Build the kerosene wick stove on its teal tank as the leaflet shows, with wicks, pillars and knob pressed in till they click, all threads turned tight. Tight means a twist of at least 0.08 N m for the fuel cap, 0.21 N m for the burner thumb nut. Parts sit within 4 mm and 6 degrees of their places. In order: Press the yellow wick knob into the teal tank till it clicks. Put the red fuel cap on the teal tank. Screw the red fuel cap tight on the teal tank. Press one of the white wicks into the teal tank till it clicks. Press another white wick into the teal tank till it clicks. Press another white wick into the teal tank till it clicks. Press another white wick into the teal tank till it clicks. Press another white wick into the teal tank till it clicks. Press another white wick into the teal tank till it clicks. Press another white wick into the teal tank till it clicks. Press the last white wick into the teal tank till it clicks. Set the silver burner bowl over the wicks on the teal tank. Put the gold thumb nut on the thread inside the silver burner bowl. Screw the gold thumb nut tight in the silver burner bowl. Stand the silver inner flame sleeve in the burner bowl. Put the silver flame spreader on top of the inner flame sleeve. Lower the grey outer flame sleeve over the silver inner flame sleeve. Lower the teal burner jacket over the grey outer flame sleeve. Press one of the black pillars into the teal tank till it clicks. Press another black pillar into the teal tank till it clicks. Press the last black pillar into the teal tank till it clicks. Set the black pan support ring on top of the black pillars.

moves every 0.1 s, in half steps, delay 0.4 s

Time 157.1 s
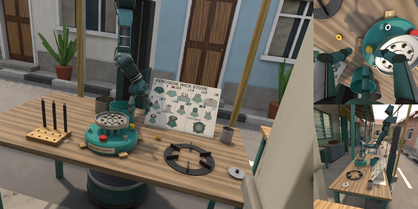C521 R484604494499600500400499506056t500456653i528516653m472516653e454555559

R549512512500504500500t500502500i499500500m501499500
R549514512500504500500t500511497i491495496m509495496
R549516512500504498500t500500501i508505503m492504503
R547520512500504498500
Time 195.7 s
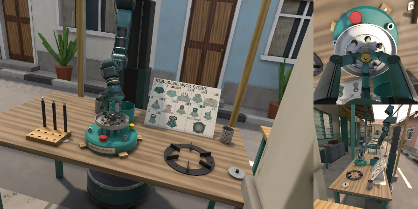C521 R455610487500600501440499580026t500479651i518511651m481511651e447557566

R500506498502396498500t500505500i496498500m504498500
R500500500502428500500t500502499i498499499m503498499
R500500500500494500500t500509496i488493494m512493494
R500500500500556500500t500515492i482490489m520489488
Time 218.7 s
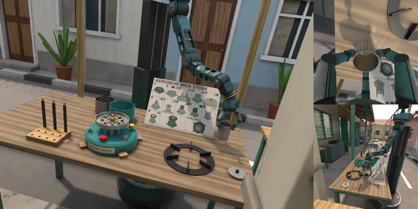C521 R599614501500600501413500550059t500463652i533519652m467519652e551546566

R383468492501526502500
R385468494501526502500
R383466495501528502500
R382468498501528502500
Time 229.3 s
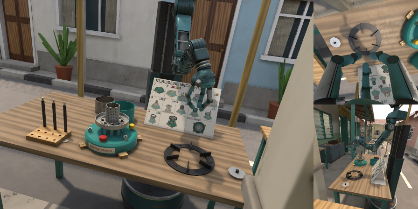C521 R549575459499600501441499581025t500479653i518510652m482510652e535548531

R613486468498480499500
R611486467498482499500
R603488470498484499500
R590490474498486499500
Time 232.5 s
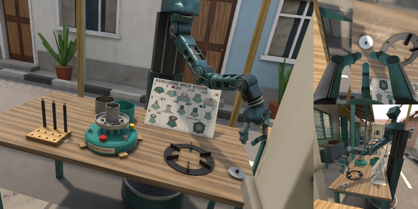C521 R604602443500600500417500556025t500479653i518510652m482510652e562552512

R500544500e500546500
R500544500e500546500
R500546500e500546500
R500544500e500546500
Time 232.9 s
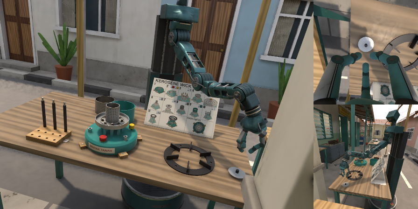C521 R604612443500600500417500556025t500479653i518510652m482510652e562561512

R500538500e500546500
R500526500e500538500
R500516500e500522500
R500504500
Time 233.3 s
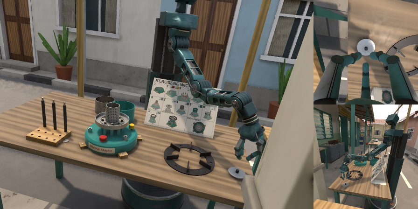C521 R604621443500600500417500556025t500479653i518510652m482510652e562571512

hold
hold
hold
R500510500
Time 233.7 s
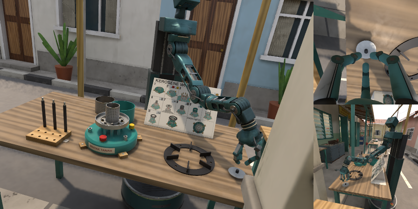C521 R604626443500600500417500556025t500479653i518510652m482510652e562578512

R500518500
R500522500
R500520500
R500512500
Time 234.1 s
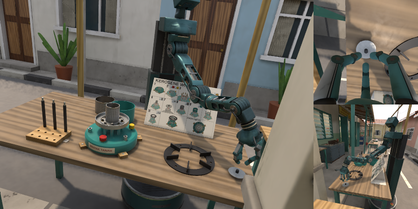C521 R604626443500600500417500556025t500479653i518510652m482510652e562578512

hold
hold
hold
hold
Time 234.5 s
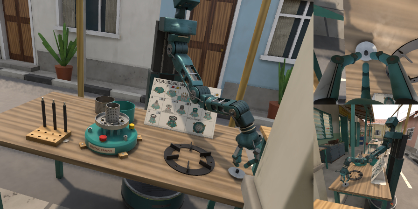C521 R604629443500600501417500556025t500479653i518510652m482510652e562579512

R499510502
R498520504
R499534506
R499542506498500499500t500503500i498499500m502499500
R499540506t500505500i496498500m504498500
R499530502t500505500
R500514500t500505500i496498500m504498500
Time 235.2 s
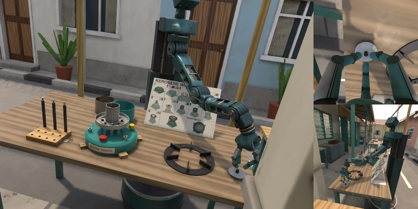C521 R604632444500600500417500556025t500479653i518510652m482510652e562580513

Rt500505500i496498500m504498500
Rt500505500i496498500m504498500
Rt500503500i496497500m504498500
Rt500504498i495497497m505497497
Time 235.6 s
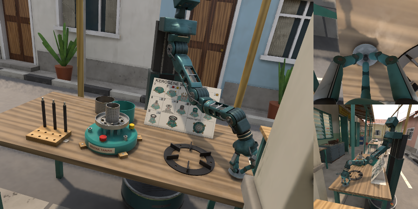C521 R604639444500600500417500556018t500484653i515509652m485509652e561582514

Rt500512493i485491490m515491490
Rt500519488i476486483m524486483
Rt500520487i475485481m525485481
R500498500t500519488
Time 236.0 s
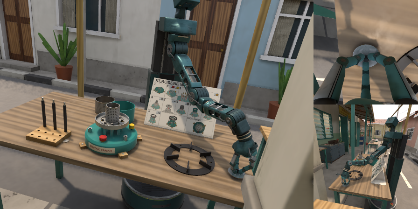C521 R604640444500600500417500556011t500488653i513507653m487507653e561582514

R500490500
R500480500
R499462506
R498448514500498500500
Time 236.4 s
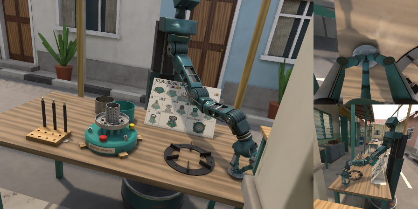C521 R604640444500600500417500556007t500490651i511506652m488507652e561582514

R493446528
R492452536
R491468533502498501500
R496480522
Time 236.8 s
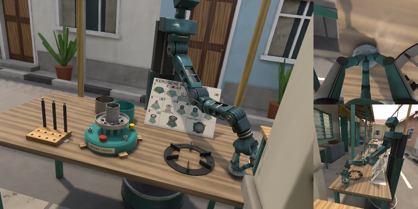C521 R604636445500600500417500556007t500490651i511506652m488507652e561583515

R497492512
hold
hold
hold
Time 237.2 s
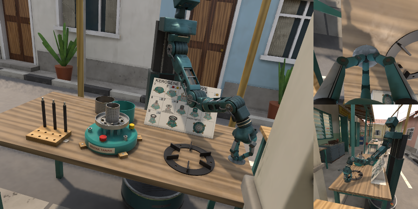C521 R603626451500600499416501555007t500490651i511506652m488507652e560587518

hold
R500494500e500494500
R500482500e500482500
R500468500e500468500
R500458500e500460500
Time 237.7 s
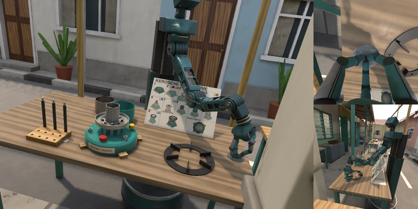C521 R602625452500600500416500554007t500490651i511506652m488507652e560588518

R500448500e501456498
R500448500e501456498
R500452500e500456500
R500458500t500518489i475487482m526486481e499456502
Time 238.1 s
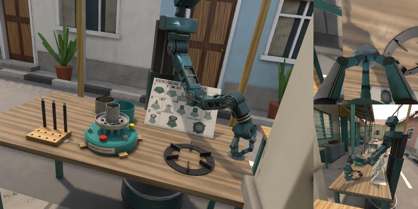C521 R602623452500600500416500554007t500490651i511506652m488507652e560585518

R500458500i475487482m526486481e499456502
R500456500i475487482m526486481e500456500
R500454500i475487482m526486481e500458500
R500458500i475487482m526486481e500460500
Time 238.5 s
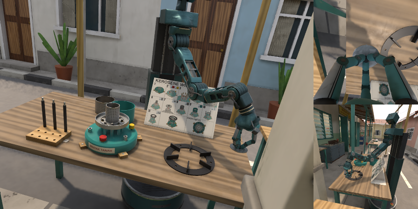C521 R602612452500600500416500554007t500490651i511506652m488507652e560576518

R500462500i475487482m526486481e499460502
R500460500i475487482m526486481e499458502
R500458500i475487482m526486481e499458502
R500456500i475487482m526486481e500458500
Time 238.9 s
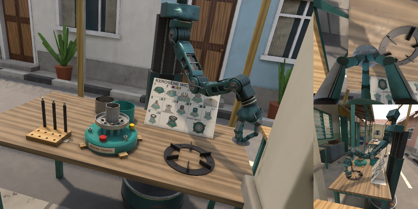C521 R602603452500600500416500554007t500490651i511506652m489507652e560567518

R500458500t500518490i475487482m526486481e499460502
R500460500i474487482m526486481e499460502
R500460500i474487482m526486481e499460502
R500460500t500518489i475488482m526486481e499460502
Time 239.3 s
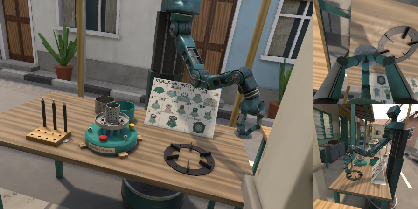C521 R602595452500600500416500554007t500490651i511506652m489507652e560558518

R500466500i475488482m526486481e498462504
R500478500i474488482m526486481e498470504
Ri474488482m526486481
Ri474488482m526486481
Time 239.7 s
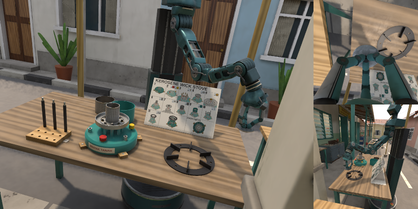C521 R602586452500600500416500554007t500490652i511506652m489507652e560550518

Ri474488482m526486481
Ri474488482m526486481
Ri474488482m526486481
Ri474488482m526486481 B498500499
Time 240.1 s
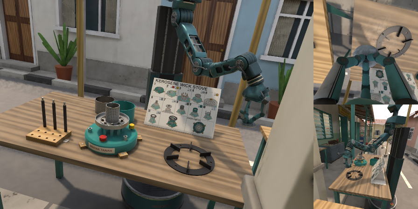C521 R602581452500600500416500554007t500490652i511506652m489507652e560544518

Ri474488482m526486481 B491500493
Ri474488482m526486481 B478500482
Ri474488482m526486481 B464501470
R496492509498500499500i474488482m526486481 B452502460
